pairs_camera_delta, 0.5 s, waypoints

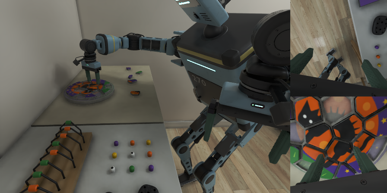R -316 -96 967, -1 88 48, -86 -25 44, 65. L 191 98 323, -1 88 48, -88 -23 41, 110. Base. Camera 439, 1 -88 -48

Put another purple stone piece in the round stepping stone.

R: position x=+118 y=-43 z=+49 rotation rx=-0.1 ry=-28.4 rz=-16.0 grip=+10 | L: position x=+0 y=+0 z=+0 | base forward=+0 left=+0 turn_left=+0.0
